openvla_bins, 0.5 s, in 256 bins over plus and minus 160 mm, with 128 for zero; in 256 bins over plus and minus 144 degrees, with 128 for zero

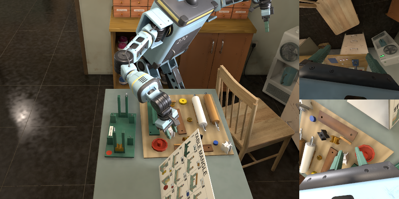R 107 163 1397, 28 73 63, -65 63 -44, 37. L 746 -468 1837, 30 78 54, 31 -62 72, 110. Base. Camera 1128, 4 -76 -65

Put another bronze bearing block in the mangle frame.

160 122 136 120 118 101 86 128 128 128 128 128 128 255 128 128 128
